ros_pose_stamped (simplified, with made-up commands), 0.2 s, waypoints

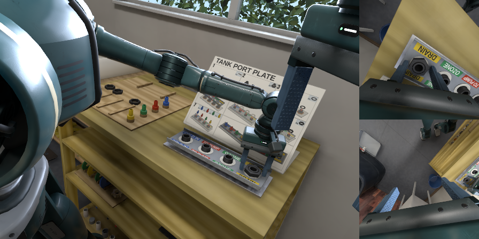R 383 -291 1226, 0 0 -100, 0 100 0, 110. L 591 61 905, 0 0 -100, -88 48 0, 55. Base. Camera 198 -449 1341, 24 85 -46, 97 -20 13
right_pose: {position: {x: 0.3831, y: -0.2905, z: 1.2257}, orientation: {x: 0.000, y: 1.000, z: 0.000, w: 0.000}}
right_gripper: {position: 0.1100}
left_pose: {position: {x: 0.5914, y: 0.0605, z: 0.9054}, orientation: {x: 0.511, y: -0.860, z: 0.000, w: 0.001}}
left_gripper: {position: 0.0554}
base: {forward: 0.0000, left: 0.0000, turn_left: 0.000}

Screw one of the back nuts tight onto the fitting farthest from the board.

left_pose: {position: {x: 0.5914, y: 0.0606, z: 0.9054}, orientation: {x: 0.701, y: -0.713, z: 0.000, w: 0.001}}
base: {forward: -0.0001, left: 0.0000, turn_left: 0.000}
